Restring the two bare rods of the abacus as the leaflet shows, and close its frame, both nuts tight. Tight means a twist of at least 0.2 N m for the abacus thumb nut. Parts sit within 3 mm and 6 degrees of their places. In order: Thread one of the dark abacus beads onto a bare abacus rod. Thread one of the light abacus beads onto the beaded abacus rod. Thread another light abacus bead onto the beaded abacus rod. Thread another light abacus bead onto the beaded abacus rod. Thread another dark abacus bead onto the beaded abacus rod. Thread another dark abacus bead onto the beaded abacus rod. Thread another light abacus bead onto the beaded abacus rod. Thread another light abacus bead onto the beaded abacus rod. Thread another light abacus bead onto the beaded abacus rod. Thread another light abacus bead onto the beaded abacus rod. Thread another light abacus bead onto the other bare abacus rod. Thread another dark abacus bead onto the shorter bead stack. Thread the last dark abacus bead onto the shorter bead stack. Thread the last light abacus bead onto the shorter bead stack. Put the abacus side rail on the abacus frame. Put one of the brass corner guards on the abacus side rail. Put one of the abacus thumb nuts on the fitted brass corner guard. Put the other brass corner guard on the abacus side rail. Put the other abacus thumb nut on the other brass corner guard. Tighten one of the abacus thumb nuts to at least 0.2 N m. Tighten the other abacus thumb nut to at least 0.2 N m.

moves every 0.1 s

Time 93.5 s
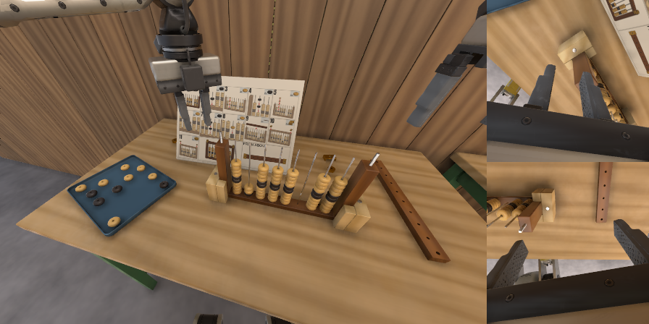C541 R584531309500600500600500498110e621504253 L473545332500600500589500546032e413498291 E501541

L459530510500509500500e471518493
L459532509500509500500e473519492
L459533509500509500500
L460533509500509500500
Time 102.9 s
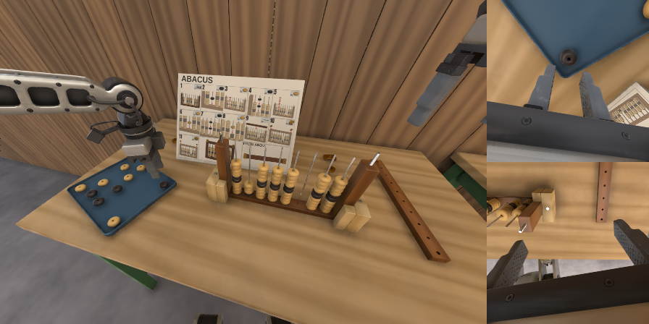C541 R584531309500600500600500498110e620504253 L437585335500600500482500598032e393510281 E501541

L494519501e495514501
L499508500e498507501
L500501500
hold
L500500500
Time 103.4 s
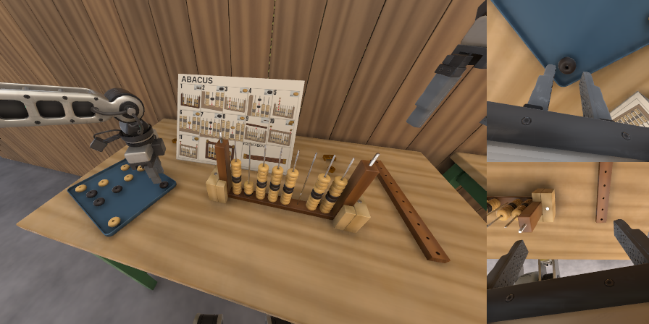C541 R584531309500600500600500498110e620504253 L436588335500600500480500598032e391514282 E501541

L500505500
L499513499
L498517499
L499516499
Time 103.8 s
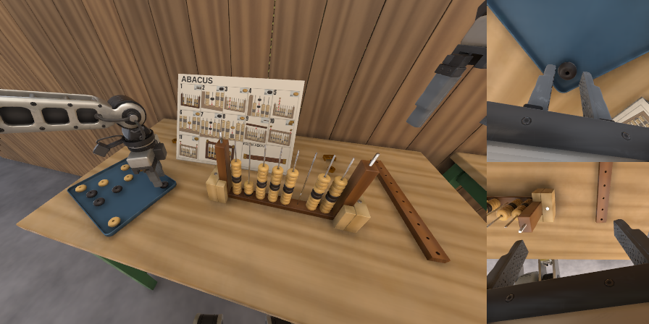C541 R584531309500600500600500498110e621504253 L436593334500600500481500598032e391516282 E501541

L500513500
L500513500
L500510500
hold
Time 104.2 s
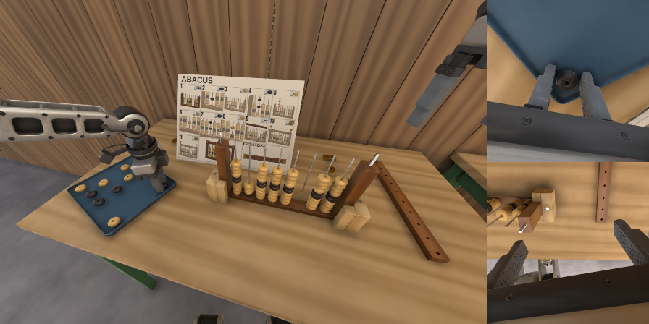C541 R584531309500600500600500498110e620504253 L436598334500600500480500598032e392518283 E501541

hold
L500500500501500500485
hold
hold
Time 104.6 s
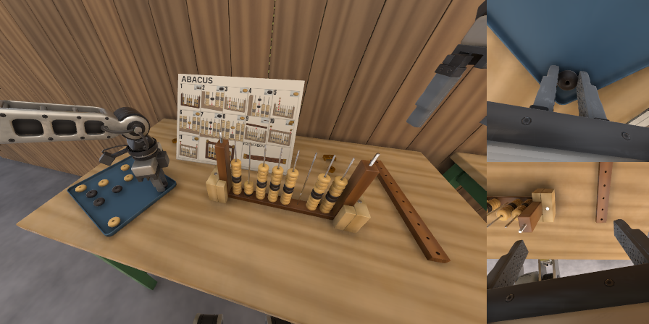C541 R584531309500600500600500498110e620504253 L436599334500600501481499598024e392518283 E501541

hold
L500497500
L502485500500501500490
L507470499500503500500
